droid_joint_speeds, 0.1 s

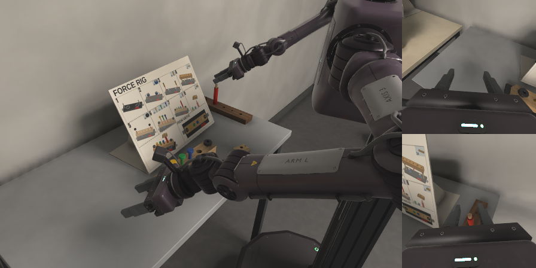R joints 65 87 -102 115 1 -17 -98, 532 -333 150, 80 19 -57, 23 -97 0, 40. L joints 88 104 -126 122 3 -28 -94, 467 446 160, 80 14 -58, 17 -99 0, 70. Torso joints 783. Base. Camera 165 864 684, 28 -78 -55, -93 -37 5

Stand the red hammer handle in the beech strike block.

[-0.22, -0.23, -0.11, -0.24, 0.34, 0.02, -0.10, 0.63, 0.00, 0.00, 0.00, 0.00, 0.00, 0.00, 0.00, 0.37, 0.000, 0.000, 0.000, 0.00]
